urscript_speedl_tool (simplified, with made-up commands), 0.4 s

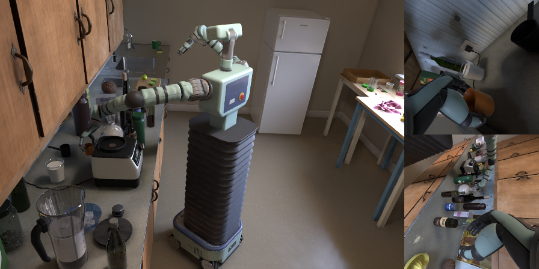R -100 615 2208, -51 82 27, -47 0 -88, 33, tips 12 17 104, 18 62 105, 3 62 105. L -532 925 1391, 19 94 -29, 64 11 76, 42, tips 13 -12 104, 18 -67 105, 3 -66 105. Base. Camera 1036, 4 50 87, 100 -7 0

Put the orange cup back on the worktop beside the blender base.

right: speedl(in_tool([0.000, 0.000, 0.000, 0.00, 0.00, 0.00]), a=5)
right: rq_move(151)
right: set_thumb([0.000, 0.000, 0.000])
right: set_index([0.000, 0.000, 0.000])
right: set_middle([0.000, 0.000, 0.000])
left: speedl(in_tool([0.031, -0.032, 0.158, 0.00, 0.00, -0.03]), a=5)
left: rq_move(169)
left: set_thumb([0.000, 0.000, 0.000])
left: set_index([0.000, 0.000, 0.000])
left: set_middle([0.000, 0.000, 0.000])
set_base([0.000, 0.000, 0.000])
